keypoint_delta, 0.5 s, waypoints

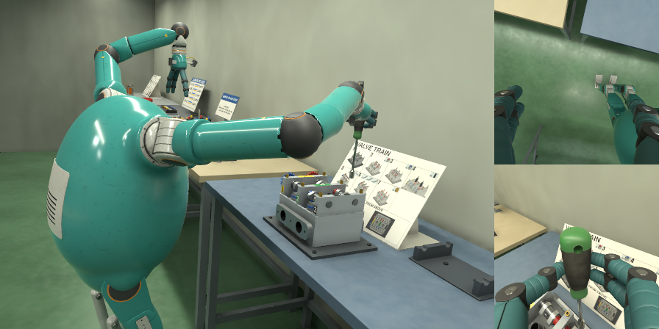R 358 157 1287, 38 38 84, 91 -1 -41, 25, tips 0 -21 145, 12 22 146, -12 22 146. L -273 145 1736, 0 100 0, 56 0 -83, 126, tips 0 75 145, 12 -74 147, -12 -74 147. Base. Camera 1400, 2 24 97, 100 -7 0

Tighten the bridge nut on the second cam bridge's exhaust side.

R543501531377504489354505538t500528487i500477491m500476491 L500500500 B500500500
